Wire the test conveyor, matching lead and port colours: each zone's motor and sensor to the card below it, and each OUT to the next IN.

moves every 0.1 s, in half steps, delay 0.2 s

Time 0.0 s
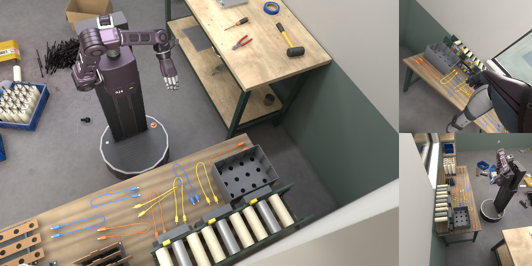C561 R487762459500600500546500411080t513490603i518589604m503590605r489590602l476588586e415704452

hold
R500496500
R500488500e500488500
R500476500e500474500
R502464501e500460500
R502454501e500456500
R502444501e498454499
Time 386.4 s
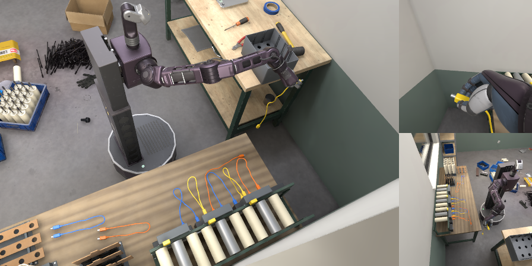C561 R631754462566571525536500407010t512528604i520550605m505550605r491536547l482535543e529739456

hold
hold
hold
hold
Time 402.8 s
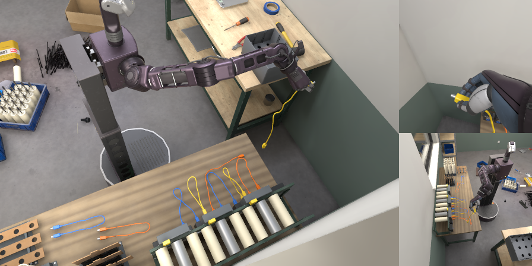C561 R622717427566571525536500407010t512528605i519550605m505550605r491536547l482535543e520701422

hold
Ri499491496
hold
hold
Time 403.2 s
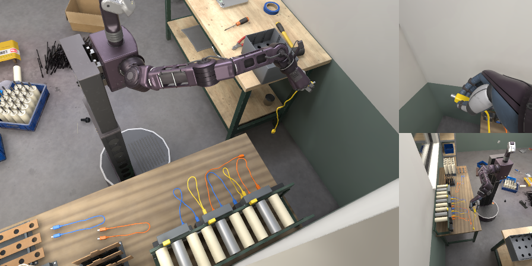C561 R622717428566571525536500407010t512528605i519550605m505550605r491536547l482535543e520701422

hold
hold
hold
hold
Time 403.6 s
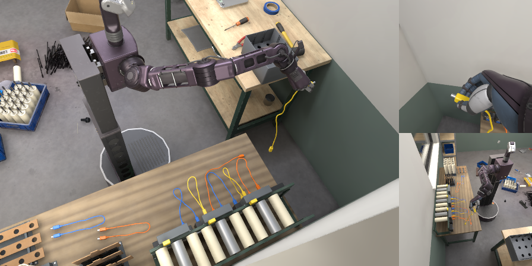C561 R622717428566571525536500407010t512528605i520550604m505550605r491536547l482535543e520701422

hold
hold
hold
hold
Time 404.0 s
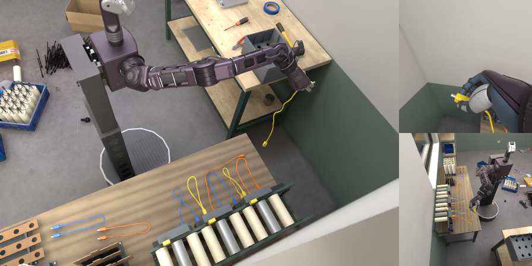C561 R622717428566571525536500407010t512528605i520550604m505550605r491536547l482535543e520701422

hold
hold
hold
hold
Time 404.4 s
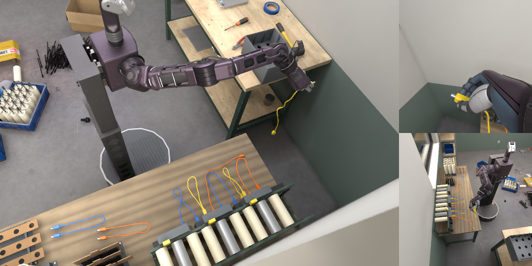C561 R622717428566571525536500407010t512528605i520550604m505550605r491536547l482535543e520701422

hold
hold
hold
hold
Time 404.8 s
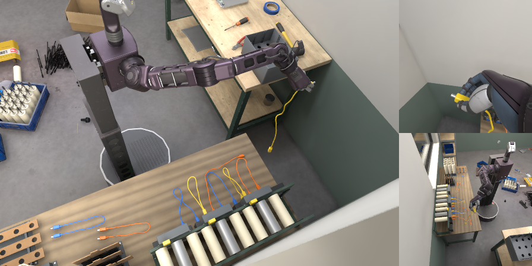C561 R622717428566571525536500407010t512528605i520550604m505550605r491536547l482535543e520701422

hold
hold
hold
hold
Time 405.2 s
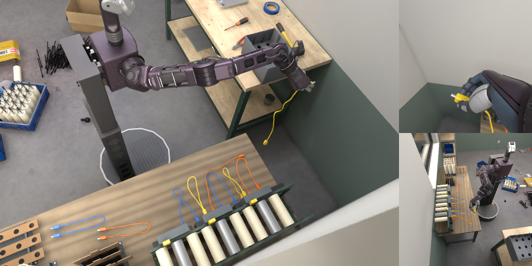C561 R622717428566571525536500407010t512528605i520550604m505550605r491536547l482535543e520701422

hold
hold
hold
R492494493499500496500
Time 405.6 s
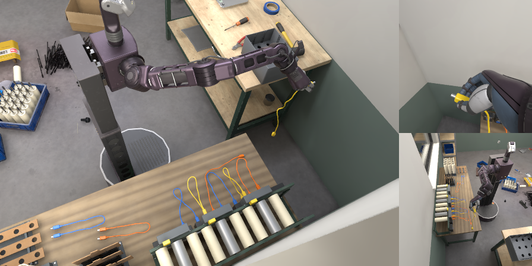C561 R622717428566571525536500407010t512528605i520550604m505550605r491536547l482535543e520701422

R485488487501500492500t503521491i498492497
R480482477499500489500
R476480471500500487500
R471478467501498484500
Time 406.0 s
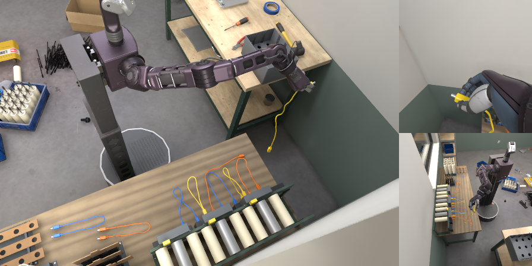C561 R621715425569568525536498407010t512528604i519551605m505550605r491536547l482535543e518700416

R468476462500498481500
R464470455499498477500
R459466447500498473500
R453464438500496468500
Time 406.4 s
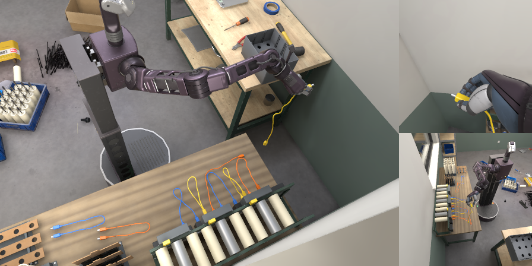C561 R616711418576560526536494407010t513529604i519552605m505550605r491536547l482535543e513699407

R449468431498498468500
R445476423498500468500
R444484419498502468500
R446496419497504470500
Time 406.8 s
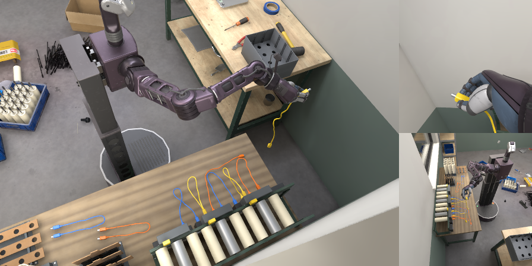C561 R607703405587542526535485408010t513529604i519552605m505550605r491536547l482535543e503705389

R449506423496506473500
R451512431497510478500
R449518437496514480500e508650515
R444522446497520484500
